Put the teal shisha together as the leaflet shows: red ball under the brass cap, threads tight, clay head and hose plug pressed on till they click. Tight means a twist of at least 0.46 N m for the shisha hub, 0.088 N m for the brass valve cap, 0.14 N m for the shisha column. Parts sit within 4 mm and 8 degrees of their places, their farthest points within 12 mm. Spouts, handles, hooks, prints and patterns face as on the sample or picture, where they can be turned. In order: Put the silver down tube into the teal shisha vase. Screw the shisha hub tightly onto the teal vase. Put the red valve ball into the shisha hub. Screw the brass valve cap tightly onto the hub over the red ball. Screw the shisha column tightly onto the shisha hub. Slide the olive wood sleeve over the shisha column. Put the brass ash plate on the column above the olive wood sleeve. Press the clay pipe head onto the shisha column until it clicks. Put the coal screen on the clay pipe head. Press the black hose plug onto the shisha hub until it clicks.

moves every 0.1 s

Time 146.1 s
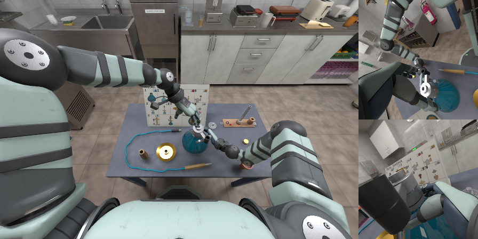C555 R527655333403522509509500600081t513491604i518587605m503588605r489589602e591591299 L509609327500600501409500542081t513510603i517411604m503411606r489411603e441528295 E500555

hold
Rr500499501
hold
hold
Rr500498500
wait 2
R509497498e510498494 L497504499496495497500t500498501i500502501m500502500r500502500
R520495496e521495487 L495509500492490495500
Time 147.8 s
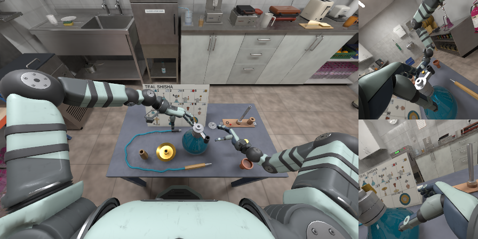C555 R558654335410532530533504594081t513491604i518587605m503588605r490588602e612582283 L504622328532591473405530491081t513509604i517413605m503412605r489412603e421547301 E500555

R527511511496516493500 L495512501490486492500
R527511512496516494500 L495512500490486492500
R528512514496516494500 L494512501490486493500
R528513514495516493500 L495512501489486493500
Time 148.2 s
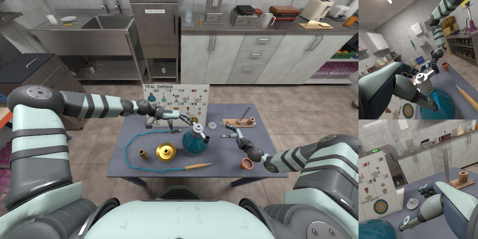C555 R571660342423543548555506583081t513491604i518587605m503588605r490588602e613582281 L502627329548582468414537466081t513509604i517413605m503412605r489412603e413557301 E500555

R528514514495516493500 L495512501489486492500
R527513515496516493500 L495512501490486492500
R527514515496516493500 L495513500490486493500
R527514515496516493500 L496512500490486493500
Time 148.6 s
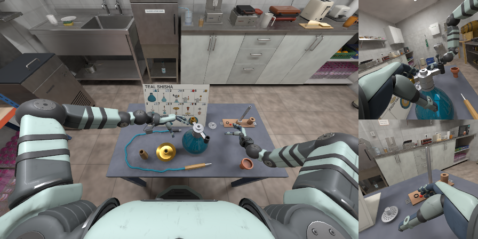C555 R584667349441553561574504567081t513491604i518587605m503588605r490588602e612582282 L501632329564570468428539443081t513509604i517413605m503412605r489412603e407567300 E500555

R529515517496516493500 L496512501490486492500
R529515517496515493500 L496512501489486492500
R525512514496513494500 L497512500489486493500
R518508511497510496500 L498512500490486493500
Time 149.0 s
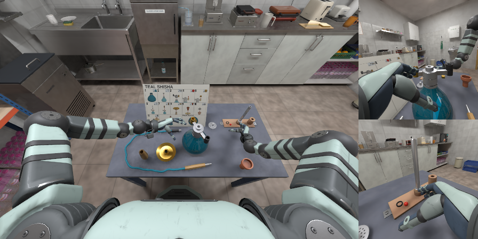C555 R596673357460561569587501550081t513491604i518587605m503588605r490588602e610583285 L500638330577557473447536423081t513509604i517413605m503412605r489412603e403577297 E500555

R510504506499506498500 L498512500490485492500
L499512500490486492500
L500512500489486493500
L501511501489486493500i500499500
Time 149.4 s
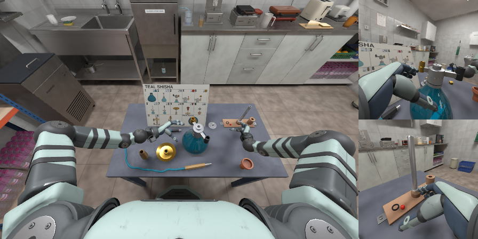C555 R598674358463562570588500547081t513491604i518587605m503588605r490588602e609584286 L501643331588544482469527409081t513509604i517413605m503412605r489412603e402587295 E500555

L501511500490486492500
L503511500490486492500
L504511500489486493500
L506510500489486493500
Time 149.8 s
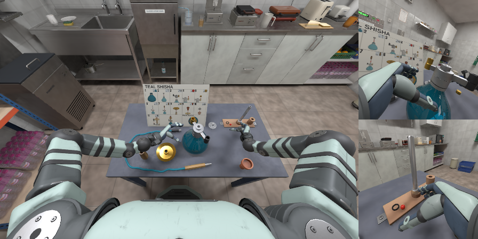C555 R598674358463562570588500547081t513491604i518587605m503588605r490588602e609584286 L502647332595531496491514401081t513509604i517412605m503412605r489412603e403596293 E500555

L511511501490486493500e511526497
L516512501491487493500
R500499499 L522510501493490495500
L526508501497495498500
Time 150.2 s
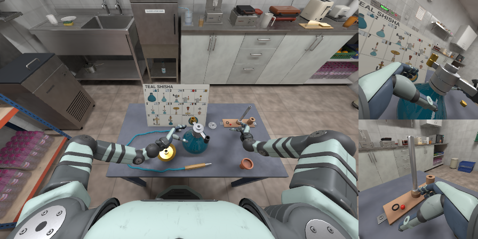C555 R598674358463562570588500547081t513491604i518587605m503588605r490588602e610584286 L511652333597523509509502400081t513509604i517412605m503412605r489412603e410607293 E500555

L527507502499498499500
L526506502
L524505501
L521504500
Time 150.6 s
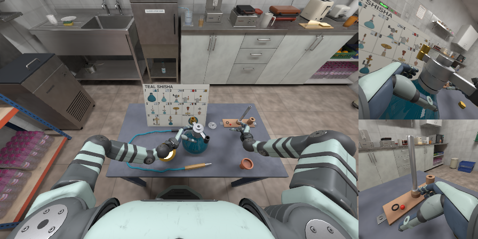C555 R598674358463562570588500547081t513491604i518587605m503588605r490588602e609584286 L522654334597522509510501400081t513509604i517412605m503412605r489412603e420612296 E500555

L513502500
hold
hold
hold
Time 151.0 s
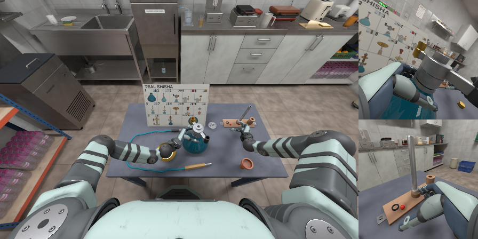C555 R598674358463562570588500547081t513491604i518587605m503588605r490588602e609584286 L524655335597522510510501400081t513509604i517412605m503412605r489412603e424613296 E500555

hold
hold
L499500499
L498500499
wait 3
Rm500499500
Ri499501500m500487500r500494501
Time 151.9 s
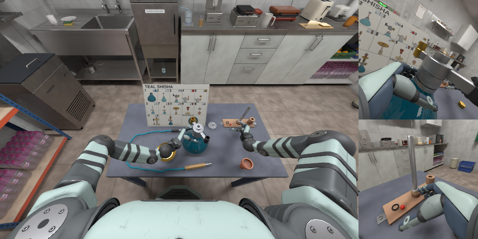C555 R598674358463562570588500547081t513491604i518587605m503588605r490588602e609584286 L524655335597523510510501400081t513509604i517412605m503412605r489412603e423613296 E500555

Rt500499500i497501499m500461487r500469496
Ri496501499m501455470r501452478
Rt500499500m502467461r502456458
Ri498503499m502486471r502477462
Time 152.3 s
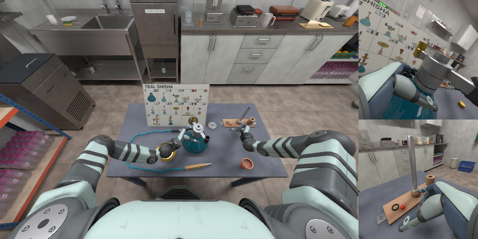C555 R598674358463562570588500547060t513490603i514585605m504540577r491539580e609584286 L524655335597523510510501400081t513509604i517412605m503412605r489412603e423613296 E500555

Rm501496486
Rm500499495
Rr500500496
R499500500t500503501i500496501r500501496 L500499499t500496501i500504501m500503500r500503500
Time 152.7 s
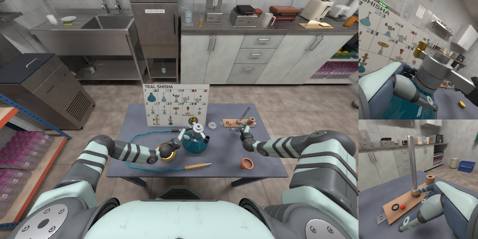C555 R598674358463562570588500547060t513490603i513588604m505537563r492533557e609584286 L524655335597523510510501400081t513509604i517413605m503412605r489412603e423613296 E500555

R497502502t500506501i500492501 L502498499t500495501i500506501m500504500r500504500
R496503504t500509501i500490501 Lt500494500m500504500r500504500
R496504506t500510500i500490500 L500499498t500496500i500504500m500504500r500499500
R495505507t500511500i500490500 L500499498t500497500i500503500m500505500
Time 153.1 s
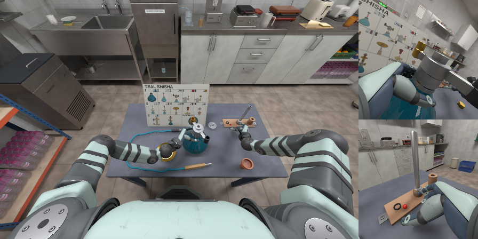C555 R596676361463562570588500547042t513501605i513575605m505537562r492534555e608586287 L525655334597523510510501400071t513502605i517420606m503418605r489413602e424613296 E500555

R495506507t500511500i500490500 Lt500496500i500503500m500505500
R495506506499499499500t500511500i500490500 Lt500496500i500503500m500505500
R495505506t500509500i500495500 Lt500496500i500503500m500505500
R496504505500500500500t500502500i500496500 Lt500496500i500503500m500501500
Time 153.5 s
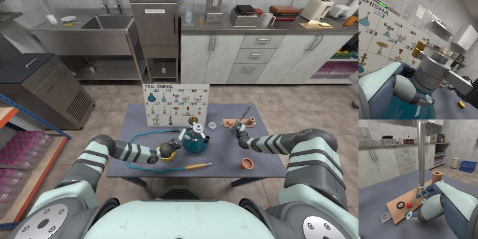C555 R595679364463562569588500548025t513513605i513565605m505537562r492534555e605588289 L525655334597523510510501400062t513497605i517424606m503422605r489413602e424613296 E500555

R497503504t500502500 Lt500496500i500503500m500499500
R497502503t500500499i500497500 Lt500496500i500503500
R497502503t501510498i501489498m500500498r500500499 Lt500496500i500503500
R497503503t500502500i499500500m501500500r500500501 Li500503500
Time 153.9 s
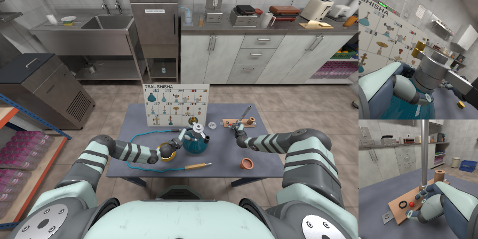C555 R594680366463562569588500547017t513517604i514558605m505537561r492534555e603590291 L525655334597523510510501400057t513494605i517427606m503421605r489413602e424613297 E500555

R497503504i499503500m500500501r500500501 Lt500501500i500503500
R498502503m500500501 Lt500496500i500501500m500501500
Lt500485499i500506500m500505500r500502500
Lt501474496i500512499m500508499r500503501
Lt501473495i500514499m500508499r500504501
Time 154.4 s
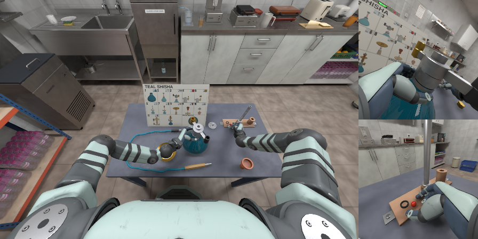C555 R593681367463562569588500547022t513516604i512563605m505537562r492534556e602591292 L525655334597523509509501400052t514490605i517429606m504423605r489413602e424613297 E500555

Lt501473494i500516498m500510499r500505501
Rt500504500i500497500 Lt500473494m500511499
Rt500505500i500495500 Lt500473494
hold
Rt499504500i500496500
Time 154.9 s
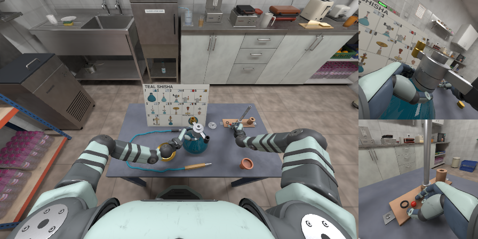C555 R593681367463562569588500547015t513520604i513559605m505536562r492534556e602591291 L525655334597523509509501400051t514490605i516431605m504423605r490414602e424613297 E500555

Rt499504500i500496500
Rt500504500i500496500
Rt500504500i500495500
R499499499t500504500i500495500
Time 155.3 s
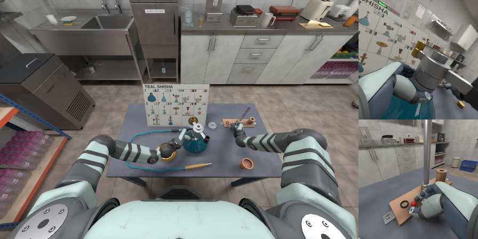C555 R593681367463562569588500547008t513524605i513554605m505536562r492534556e602591291 L525655334597523509509501400051t514490605i516431605m504423605r490414602e424613297 E500555

Rt500504500i501495500
Rt500504500i501495500
Rt500505500i501495500 Lt499472493
Rt500503499i500497499r500500499
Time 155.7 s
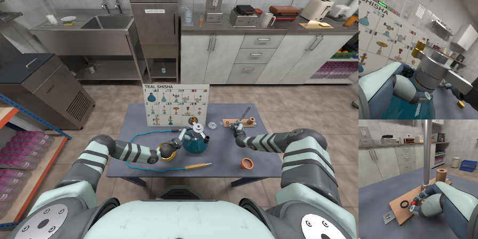C555 R593681367463562569588500547004t513527605i513551606m505536562r492534556e602591292 L525655334597523509509501400051t514490605i516431605m504423605r490414602e424613297 E500555

Rt500507497i501493497m500500498r500500498
Rt500510496i501490496m500500497r500500497
R499493499t500508497i501493497
R499484499t500504499i500497499m500500497r500500498 Lt498472494i502514498
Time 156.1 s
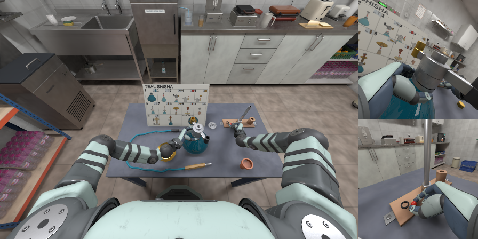C555 R593680367463562569588500547003t513528604i513550605m505537560r492534553e602591291 L525655334597523509510501400051t514490604i516431605m504423605r490414602e424613297 E500555

R498475499r500500498
R495469498500499500500m500500497r500500498
R487466496500496500500i501496499r500501498 L498499499
R476465493500493500500
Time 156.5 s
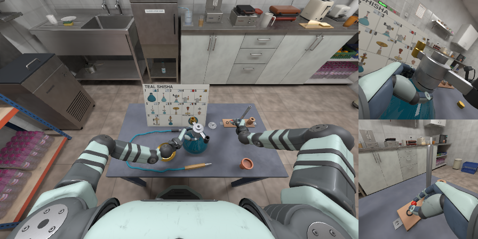C555 R589667366460562567586500551004t513527604i513550605m506537557r492535551e607581289 L525655334597523509509501400051t514491604i517431605m504424605r490414602e424613297 E500555

R467465491500491500500
R464466490500490500500e508479493
R462467490500489500500e505482493
R461470490501488500500e503484496
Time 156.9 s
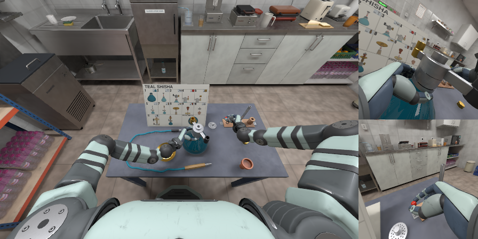C555 R573653362451562561578500563003t513527604i514550605m506537556r492535550e610571286 L525655334597523509510501400051t514490604i517431605m504424605r490414602e424613297 E500555

R459472490501486500500
R458473489500485500500
R459473488500485500500
R459472488500485500500 Lt497472494i501513499
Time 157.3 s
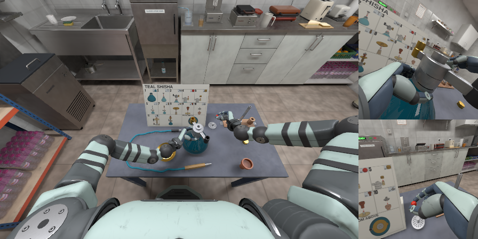C555 R555641357439562549562500578003t513527604i514550605m506537556r492535550e610564285 L525655334597523509510501400051t514490604i517431605m504424605r490414602e424613297 E500555

R460472488500485500500
R460472488500484500500
R460473488500484500500
R459475487500484500500t502504499
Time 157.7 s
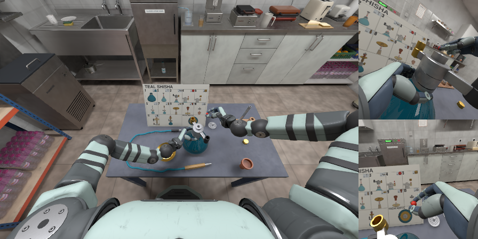C555 R538629351429562533542500591003t513527604i514550605m506537556r492535550e607556285 L525655334597523509510501400051t514490604i517430605m504424605r490414602e424613297 E500555

R459479487500485500500
R459485488500486500500e486491511
R465495490500488500500
R477506493499492500500 Lt496472494i502514499
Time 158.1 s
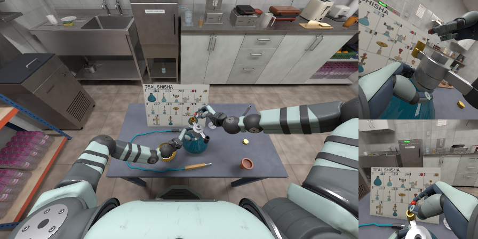C555 R522626346424562518524500597004t514527604i514550605m506537556r492535550e602552289 L525655334597523509510501400051t514490604i517430605m504424605r490414602e424613297 E500555

R488509497500496500500
R495505498
R499501499
R500499499
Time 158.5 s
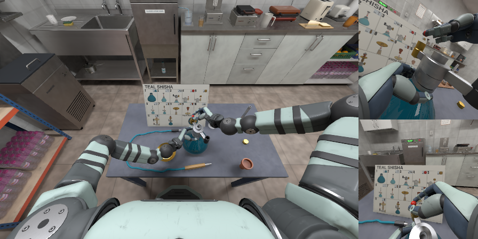C555 R520628346424562517521500598004t514527604i514550605m506537556r492535550e600553291 L525655334597523510510500400051t514490605i518430606m504424605r490414602e424613296 E500555

hold
R500502499
R500507500
R500510500
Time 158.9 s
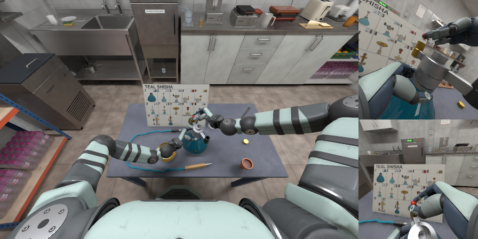C555 R521630346424562517522500598004t514527604i514550605m506537556r492535550e600555292 L525655334597523510510500400051t514490605i518430606m504424605r490414602e424613297 E500555

R499509499
R499506499
R499502499500500500500
hold
Lt495472493r501503500
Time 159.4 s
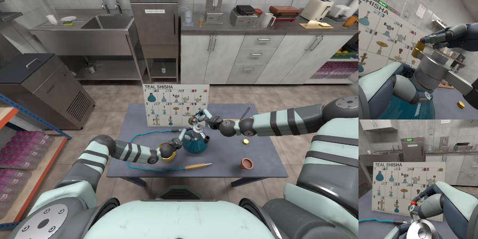C555 R521632346423562517522500598004t514527604i514550605m506537556r492535550e600557293 L525655334597523510510500400051t514490605i518430606m504424605r490414602e424613296 E500555

Rt499505499i500495499
Rt500502499i500498499
Rt501500500i501500500 Lr500504501
Rt500499500i500501500
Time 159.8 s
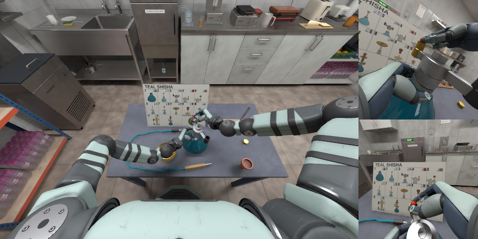C555 R521632346423562517522500598004t514527604i514551605m506537556r492535550e600557293 L525655334597522510510500400051t514490604i518430606m504424605r490414602e424613296 E500555

Rt500499500i500501500
Rt500499500i500501500
Rt500499500i500502500
Rt500495500i500506500
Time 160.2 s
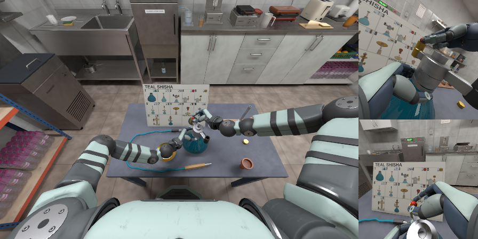C555 R521632346423562517522500598006t514525604i514552605m506537556r492535550e600557293 L525655334597522510510500400051t514490604i518430606m504424605r490414602e424613296 E500555

Rt499495500i499506500m500500502r500499503
Rr500499504
Ri499502500m500500505r500499504
Rm500500502
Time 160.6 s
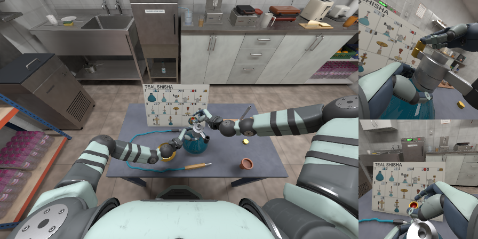C555 R521632346423562517522500598014t513521604i513558605m506536559r492534554e600557293 L525655334597522510510500400051t514490604i518430606m504424605r490414602e424613296 E500555

Rm500500502
Rm500500502r500500501
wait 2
R504489498t499496500i500504500
R511479496500499499500t499493500i500507500
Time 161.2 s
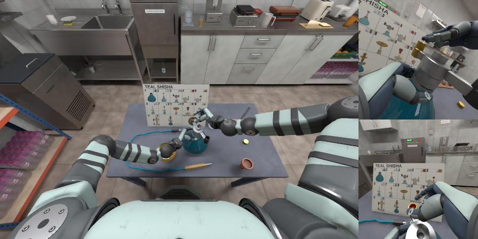C555 R522629346424562517521500598017t513519604i513560605m506536562r492534555e601556291 L525655334597522509510500400051t514490604i518430606m504424605r490414602e424613296 E500555

R521475495501497497500t500490500i500510500
R530476494502493494500t500492500
R535487494503490490500
R537499494503488488500
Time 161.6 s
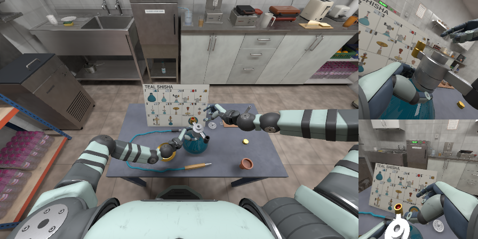C555 R536622344429570510510495599030t513510604i513569605m506536562r492534555e610549279 L525655335597522510510500400051t514490604i518430606m504424605r490414602e424613297 E500555

R538509496504486487500
R539515496504486486500
R541520496504486486500
R541523496504486487500e508509491
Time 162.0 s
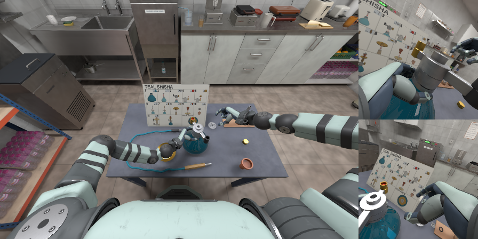C555 R554630342444583501487490599030t513510604i513569605m506536562r492534555e615550271 L525655335597522510510500400051t514490604i518430606m504424605r490414602e424613297 E500555

R541526496504487487500
R541529495504487487500
R540530495504487487500
R540531495504487486500
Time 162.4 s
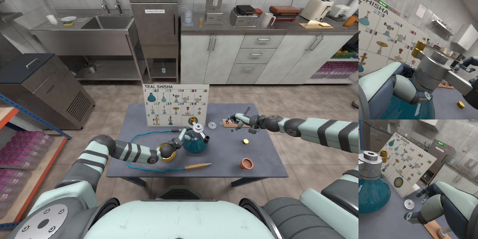C555 R573644340461592497466489593031t513510604i513569605m506536562r492534555e617554270 L525655335597523510510500400051t514490604i518430606m504424605r490414602e424613297 E500555

R540530495504486486500
R540530494504486487500
R539530493504487487500
R539530493504487487500
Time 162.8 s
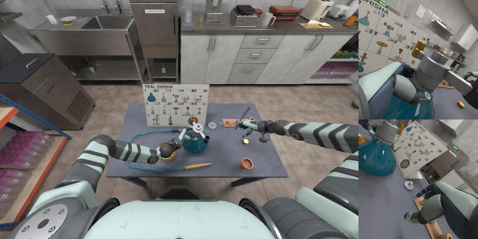C555 R592658338481598497445492583031t513510604i513569605m506536562r492534555e616558274 L525655334597523510510500400051t514490604i518430606m504424605r490414602e424613297 E500555

R538529493504487487500
R537528492503488487500
R531522493503490490500
R523515495502493493500
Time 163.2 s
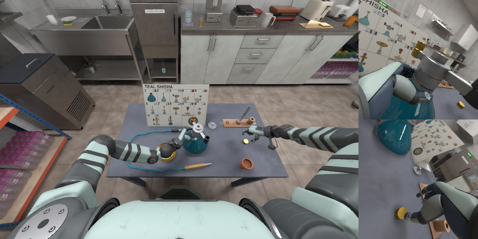C555 R608669335498600499431499572031t513510604i513569605m506536562r492534555e615565278 L525655334597523510510500400051t514490604i518430606m504424605r490414602e424613297 E500555

R511507497502496496500
R502501499501499498500
R499499499
hold
Lt494473493i501515498r499503500
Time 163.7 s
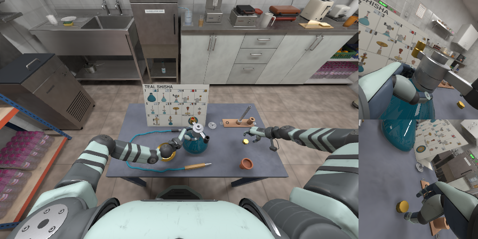C555 R610670335500600500429500571031t513510604i513569605m506536562r492534555e615567278 L525655334597522510510500400051t514490604i518430606m504424605r490414602e424613297 E500555

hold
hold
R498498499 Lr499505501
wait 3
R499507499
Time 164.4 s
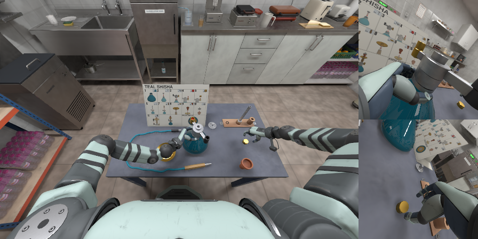C555 R609670335500600500430500571031t513510604i513569605m506536562r492534555e615567278 L525655335597522510510500400051t514490604i518430605m504424605r489415602e424613297 E500555

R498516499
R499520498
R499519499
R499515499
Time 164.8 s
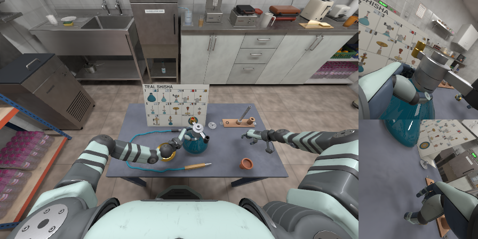C555 R609679335500600500429500571031t513510604i513569605m506536562r492534555e614574280 L525655334597522510510500400051t514490604i518430605m504424605r489415602e423613297 E500555

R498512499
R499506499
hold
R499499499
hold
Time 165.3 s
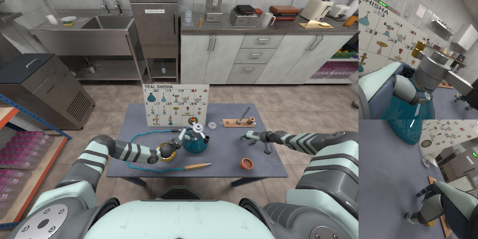C555 R609682335500600500429500571031t513510604i513569605m506536562r492534555e613578281 L525655335597522510510500400051t514490604i518430605m504424605r489415602e423613297 E500555

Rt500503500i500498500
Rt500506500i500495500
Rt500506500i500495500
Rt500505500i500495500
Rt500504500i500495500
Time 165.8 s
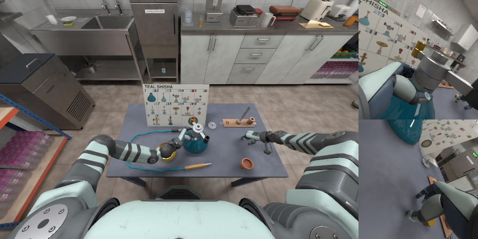C555 R609682335500600500429500571022t513515604i513564605m506536562r492534555e613578281 L525655335597522510510500400051t514490604i518430605m504424605r489415602e424613297 E500555

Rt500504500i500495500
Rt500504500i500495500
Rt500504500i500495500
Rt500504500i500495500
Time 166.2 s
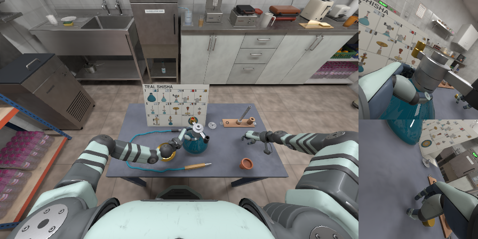C555 R609682335500600500429500571015t513520604i513558605m506536562r492534555e613578281 L525655335597522510510500400051t514490604i518430605m504424605r489415602e424613297 E500555

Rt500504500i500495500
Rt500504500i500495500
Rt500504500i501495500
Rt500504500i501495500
